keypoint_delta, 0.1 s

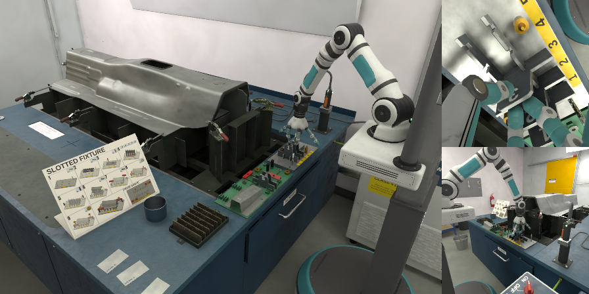R 404 903 1614, -4 100 -5, -62 -7 -78, 17, tips 0 -16 147, 113 -37 129, 10 13 147, -9 13 147, -112 -36 130. Base. Camera 996, 0 50 87, 100 0 0

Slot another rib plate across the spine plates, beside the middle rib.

R500482501t500500500i500500500m500500500r500500500l499500500 B500500500
